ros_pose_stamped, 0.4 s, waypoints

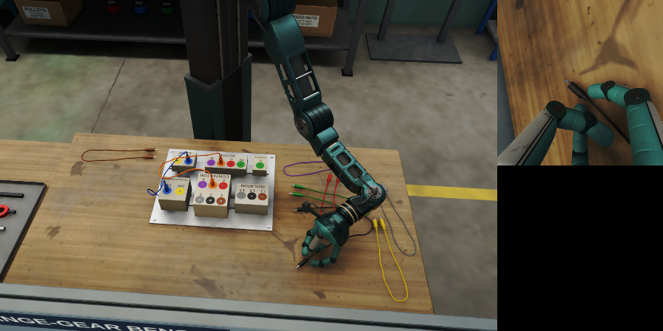R 456 -331 857, -20 -61 -77, 25 73 -64, 29, tips 0 28 103, 18 10 148, -17 10 149. Base. Camera 621 -827 1866, -38 51 -77, 80 60 0
pose: {position: {x: 0.4562, y: -0.3312, z: 0.8571}, orientation: {x: -0.154, y: -0.927, z: 0.337, w: 0.052}}
gripper: {position: 0.0292}
thumb: {thumb_x: 0.0000, thumb_y: 0.0284, thumb_z: 0.1031}
index: {index_x: 0.0176, index_y: 0.0101, index_z: 0.1484}
middle: {middle_x: -0.0173, middle_y: 0.0100, middle_z: 0.1489}
base: {forward: 0.0000, left: 0.0000, turn_left: 0.000}

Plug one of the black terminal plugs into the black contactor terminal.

pose: {position: {x: 0.4555, y: -0.3311, z: 0.8526}, orientation: {x: -0.153, y: -0.928, z: 0.336, w: 0.054}}
gripper: {position: 0.0198}
thumb: {thumb_x: 0.0000, thumb_y: 0.0296, thumb_z: 0.1067}
index: {index_x: 0.0106, index_y: 0.0056, index_z: 0.1497}
middle: {middle_x: -0.0099, middle_y: 0.0057, middle_z: 0.1503}
